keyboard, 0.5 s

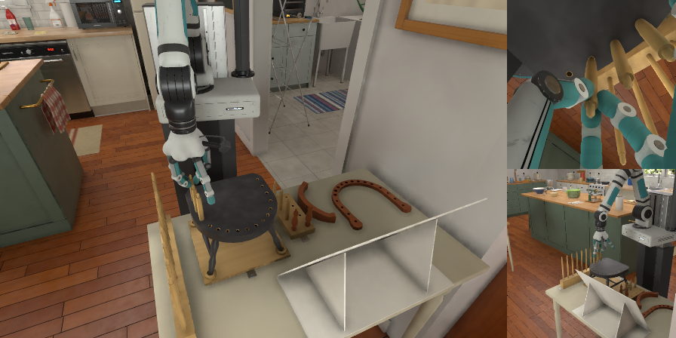R -162 434 566, -2 100 1, -93 -1 -37, 5, tips 0 -10 145, 90 -29 145, 6 8 146, -7 9 146, -98 -32 141. Base. Camera 662, 0 58 82, 100 0 0

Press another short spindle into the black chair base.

> f17 w1 z8
